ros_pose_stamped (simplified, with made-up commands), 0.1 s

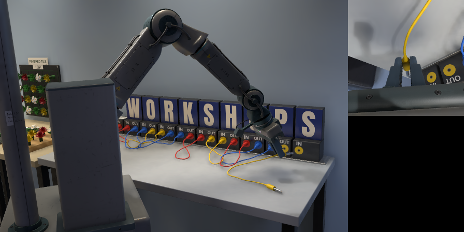R 116 -626 947, -1 -47 -88, 100 -2 0, 12. Base. Camera -927 18 1371, 94 -26 -23, -28 -96 -5
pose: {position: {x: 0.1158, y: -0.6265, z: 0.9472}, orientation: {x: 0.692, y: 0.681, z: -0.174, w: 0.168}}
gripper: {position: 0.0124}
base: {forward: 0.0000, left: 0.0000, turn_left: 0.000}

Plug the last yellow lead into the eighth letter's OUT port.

pose: {position: {x: 0.1398, y: -0.6375, z: 0.9421}, orientation: {x: 0.557, y: 0.795, z: -0.137, w: 0.199}}
gripper: {position: 0.0000}
